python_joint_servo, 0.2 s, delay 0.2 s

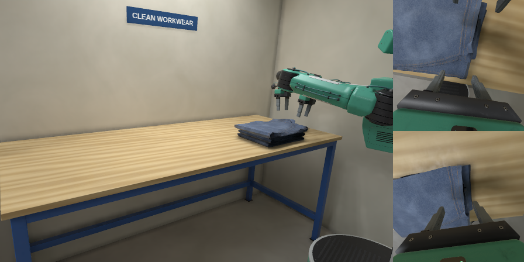R joints 88 36 -76 79 94 -105 -121, 650 -221 966, -13 7 -99, -24 -97 -3, 71. L joints 99 -4 -92 87 -89 88 77, 500 -173 956, 16 -1 -99, -25 -97 -3, 66. Torso joints 544. Base. Camera -56 1473 1248, 62 -74 -25, -76 -65 5
right.servo_j([1.529, 0.622, -1.334, 1.387, 1.646, -1.828, -2.112])
right.gripper.move(0.071)
left.servo_j([1.732, -0.077, -1.601, 1.519, -1.560, 1.534, 1.342])
left.gripper.move(0.066)
torso.move(0.544)
base.move(0.000, 0.000, 0.000)

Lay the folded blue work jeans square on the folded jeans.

right.servo_j([1.646, 0.567, -1.402, 1.336, 1.698, -1.840, -2.094])
left.servo_j([1.779, 0.041, -1.543, 1.566, -1.486, 1.592, 1.274])
